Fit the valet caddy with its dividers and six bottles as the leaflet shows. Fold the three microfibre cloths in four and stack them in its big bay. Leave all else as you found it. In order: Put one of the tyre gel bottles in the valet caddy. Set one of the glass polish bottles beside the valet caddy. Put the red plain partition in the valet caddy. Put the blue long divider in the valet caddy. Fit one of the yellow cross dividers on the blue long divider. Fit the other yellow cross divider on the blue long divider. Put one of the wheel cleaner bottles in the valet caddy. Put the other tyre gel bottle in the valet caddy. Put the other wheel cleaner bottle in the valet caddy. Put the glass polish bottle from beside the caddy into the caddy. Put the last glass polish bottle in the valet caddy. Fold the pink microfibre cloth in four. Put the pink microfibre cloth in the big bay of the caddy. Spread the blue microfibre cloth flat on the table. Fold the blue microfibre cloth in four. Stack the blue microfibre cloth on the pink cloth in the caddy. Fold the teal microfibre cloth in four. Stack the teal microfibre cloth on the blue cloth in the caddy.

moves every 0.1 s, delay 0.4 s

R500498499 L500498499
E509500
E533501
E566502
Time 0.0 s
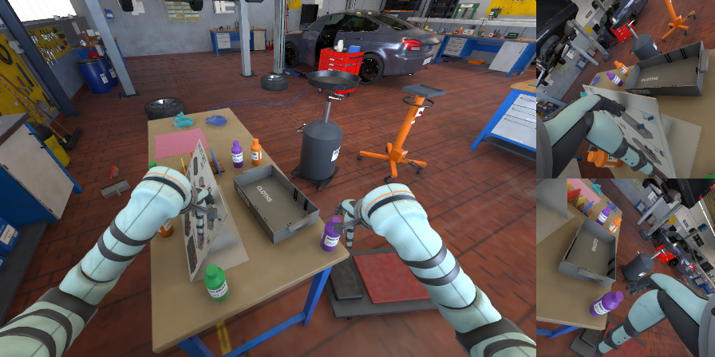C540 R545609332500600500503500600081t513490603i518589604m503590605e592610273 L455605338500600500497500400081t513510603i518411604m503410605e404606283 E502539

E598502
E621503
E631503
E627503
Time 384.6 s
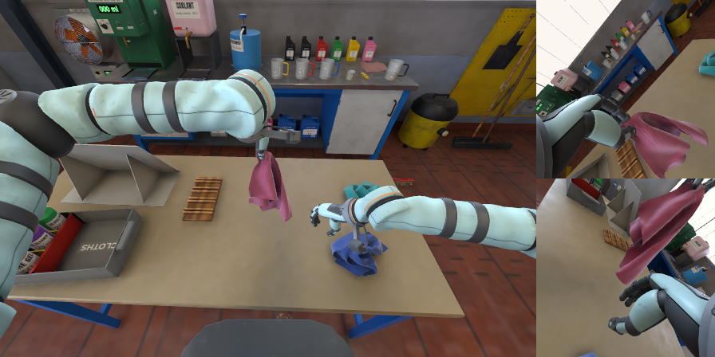C546 R534626324500600500430500572031t513518605i518561605m503561605e617568279 L492579344500600501494501400000t515462602i518451606m505454604e416538311 E500545

hold
hold
hold
hold
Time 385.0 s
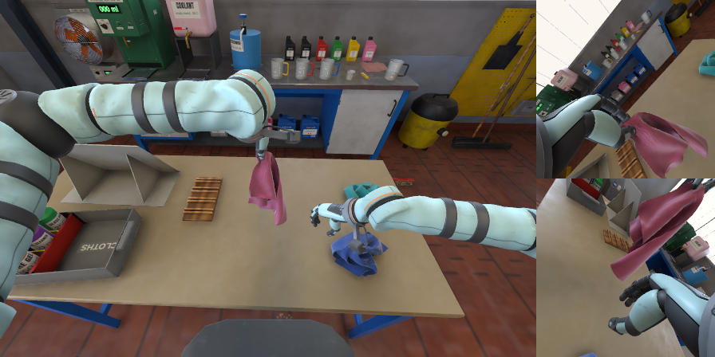C546 R534626324500600500430500572031t513518605i518561605m503561605e617568279 L492579344500600501494501400000t515462602i518451606m505454604e416538311 E500545

hold
hold
hold
hold
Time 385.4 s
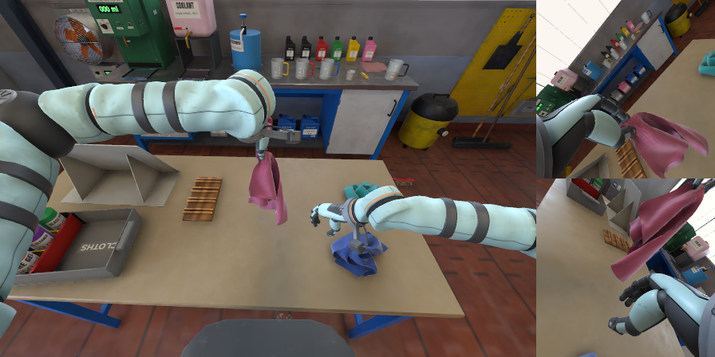C546 R534626324500600500430500572031t513518605i518561605m503561605e617568279 L492579344500600501494501400000t515462602i518451606m505455604e416538311 E500545

hold
hold
hold
hold
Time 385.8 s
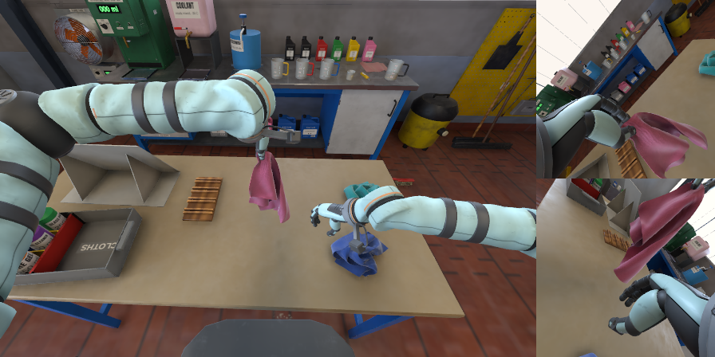C546 R534626324500600500430500572031t513518605i518561605m503561605e617568279 L492579344500600501494501400000t515462602i518451606m505455604e416538311 E500545

hold
hold
hold
hold
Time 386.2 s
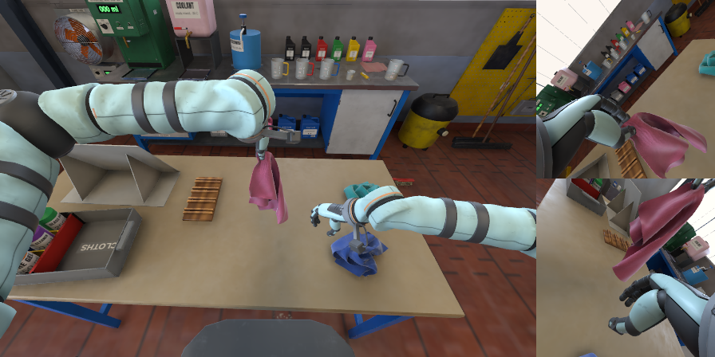C546 R534626324500600500430500572031t513518605i518561605m503561605e617568279 L492579344500600501494501400000t515462602i518451606m505455604e416538311 E500545

hold
hold
hold
hold
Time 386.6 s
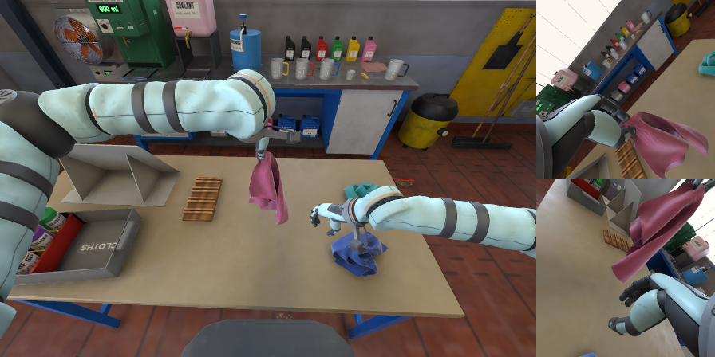C546 R534626324500600500430500572031t513518605i518561605m503561605e617568279 L492579344500600501494501400000t515462602i518451606m505455604e416538311 E500545

hold
hold
hold
hold
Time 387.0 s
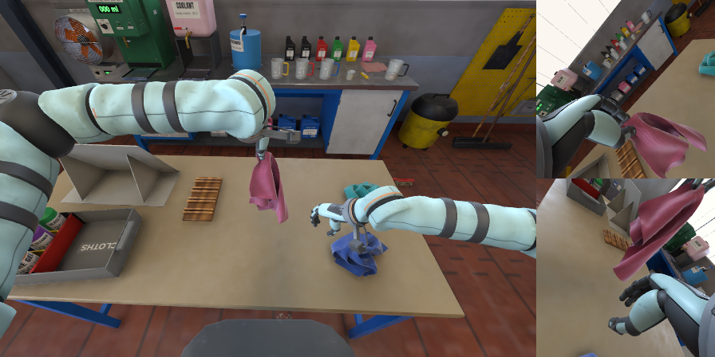C546 R534626324500600500430500572031t513518605i518561605m503561605e617568279 L492579344500600501494501400000t515462602i518451606m505455604e416538311 E500545

hold
hold
hold
hold
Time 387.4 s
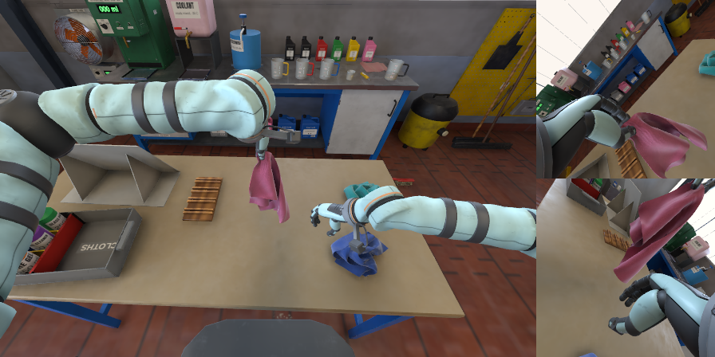C546 R534626324500600500430500572031t513518605i518561605m503561605e617568279 L492579344500600501494501400000t515462602i518451606m505455604e416538311 E500545

hold
hold
hold
hold
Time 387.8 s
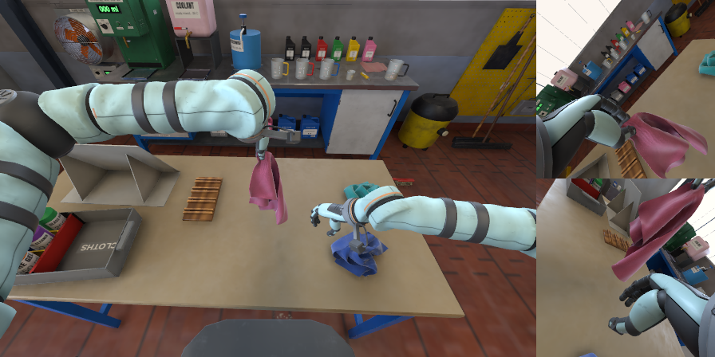C546 R534626324500600500430500572031t513518605i518561605m503561605e617568279 L492579344500600501494501400000t515462602i518451606m505455604e416538311 E500545

hold
hold
hold
L505500500
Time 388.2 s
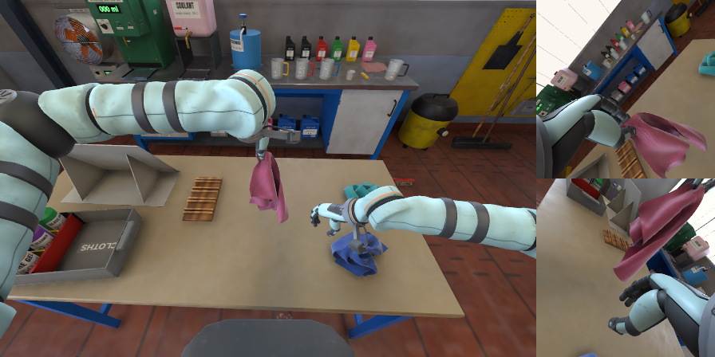C546 R534626324500600500430500572031t513518605i518561605m503561605e617568279 L492579344500600501494501400000t515462602i518451606m505455604e416538311 E500545

L512502502499499500500
L517504503
L521505504
L523507504
L522510503
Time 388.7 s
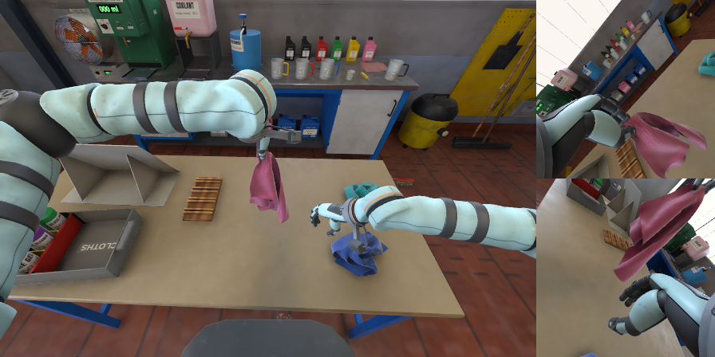C546 R534626324500600500430500572031t513518605i518561605m503561605e617568279 L493579344500600501494501400000t515462602i518451606m505455604e417539311 E500545

L513515500
L502520497
L492522494
L485521492
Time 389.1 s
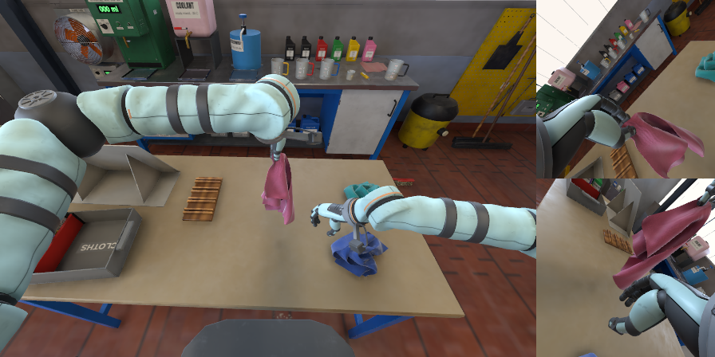C546 R534626324500600500430500572031t513518605i518561605m503561605e617568279 L503583347500600500495500400000t515462602i518451606m505455604e429541314 E500545

L482520492
L482519492
L481517491
L480516491
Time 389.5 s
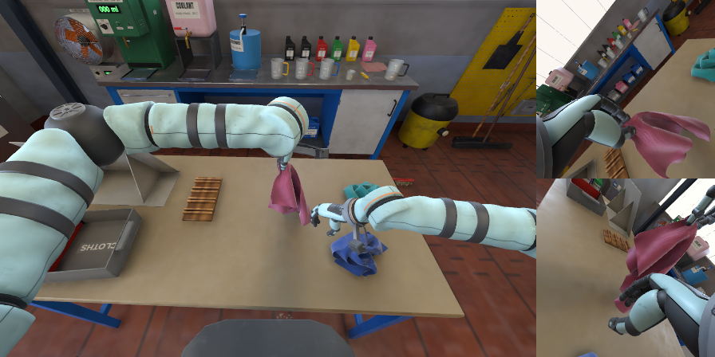C546 R534626324500600500430500572031t513518605i518561605m503561605e617568279 L505591346500600500495500400000t515462602i518451606m505455604e428545314 E500545

L480516491
L480516492
L479516492
L479517491499499501500
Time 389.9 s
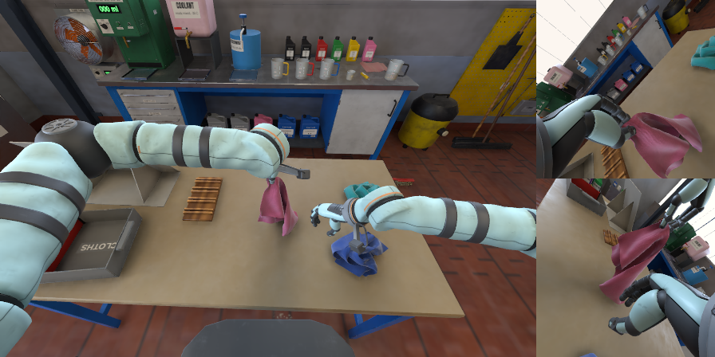C546 R534626324500600500430500572031t513518605i518561605m503561605e617568279 L497600343500600500495500400000t515462602i518451606m505455604e421551313 E500545

L480516491
L480515491500500500500
L479516491
L479516491
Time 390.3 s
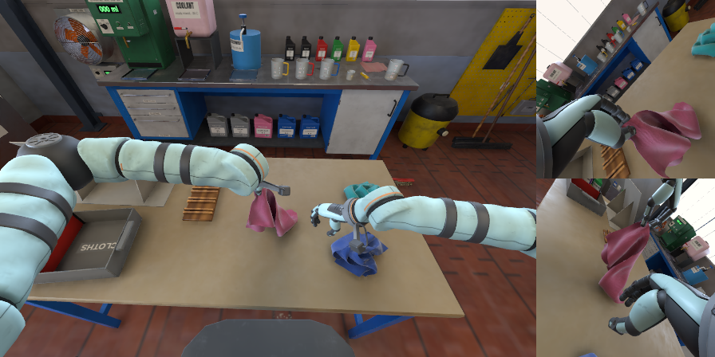C546 R534626324500600500430500572031t513518605i518561605m503561605e617568279 L488608339500600500495500400000t515462602i518451606m505455604e412556310 E500545

L479516491
L479515492
L479515492
L480515491
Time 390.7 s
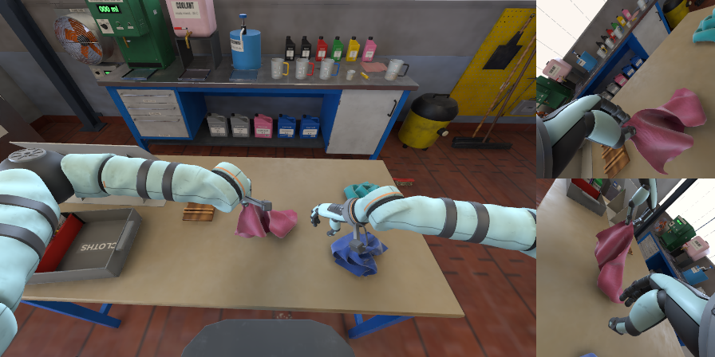C546 R534626324500600500430500572031t513518605i518561605m503561605e617568279 L478617335500600500496500400000t515462602i518451606m505455604e402561305 E500545

L480515491
L479515491
L479515491
L479515491
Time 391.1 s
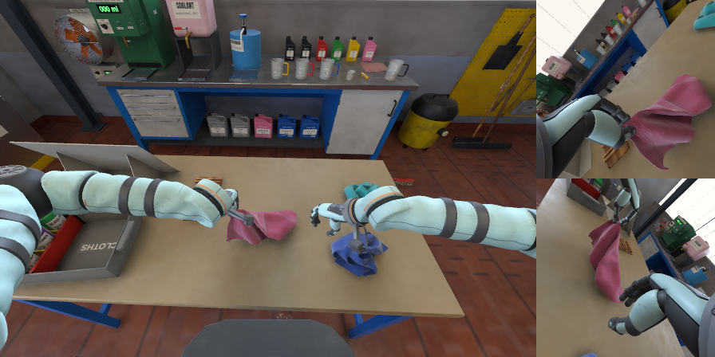C546 R534626324500600500430500572031t513518605i518561605m503561605e617568279 L469624332500600500496500400000t515462602i518451606m505455604e394565299 E500545

L479515491
L479514491
L479514491
L479515491
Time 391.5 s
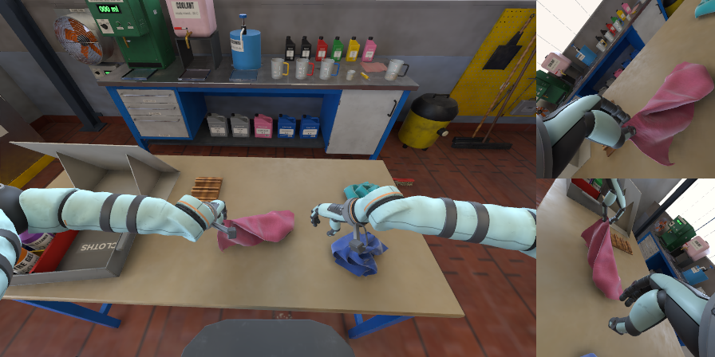C546 R534626324500600500430500572031t513518605i518561605m503561605e617568279 L461631329500600500496500400000t515462602i518451606m505455604e389567294 E500545

L479515491
L479514492
L478513492
L478513492
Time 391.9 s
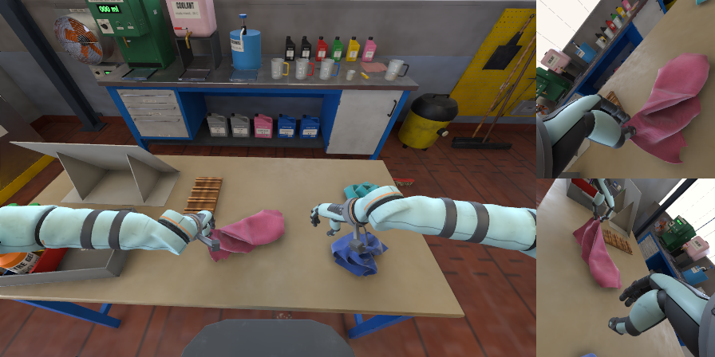C546 R534626324500600500430500572031t513518605i518561605m503561605e617568279 L451639325500600500495499400000t515462602i518451606m505455604e380569285 E500545

L481513492
L484511493
L487507495
L491505496e497497496
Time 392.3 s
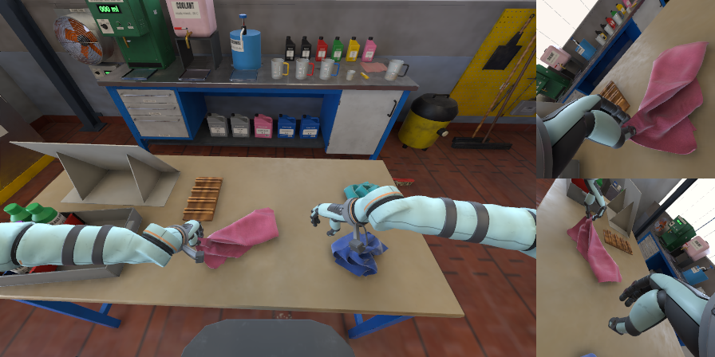C546 R534626324500600500430500572031t513518605i518561605m503561605e618568279 L442645322500600499496499400000t515462602i518451606m505455604e376570279 E500545

L495502498e499498499
Le500499500
R500499499
hold
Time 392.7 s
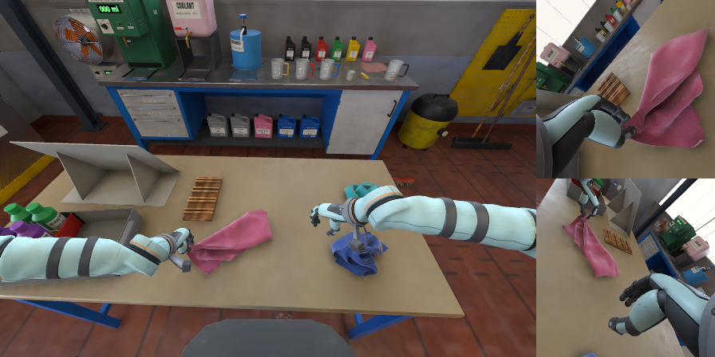C546 R534626324500600500430500572031t513518605i518561605m503561605e618568279 L435650319500600499495499400000t515462602i518451606m505455604e373569274 E500545

hold
hold
hold
hold
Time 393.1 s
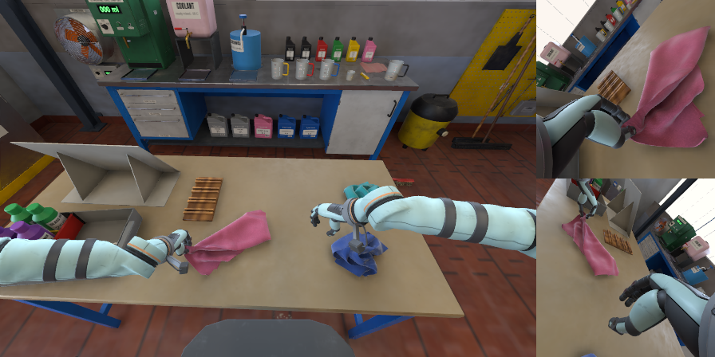C546 R534627325500600500430500572031t513518605i518561605m503561605e617568280 L434651319500600499496499400000t515462602i518451606m505455604e372569274 E500545

L501499499
hold
L501498500
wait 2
R494501500500502500500
R488504501500504500500
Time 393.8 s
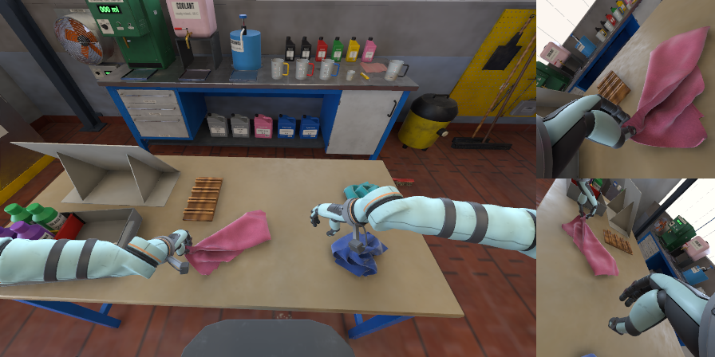C546 R534627325500600500430500572031t513518605i518561605m503561605e617568280 L434651319500600499496499400000t515462602i518451606m505455604e373569274 E500545

R482505502500506500500
R478507503500508500500 L500499499
R477508503500509500500
R476508503501509500500
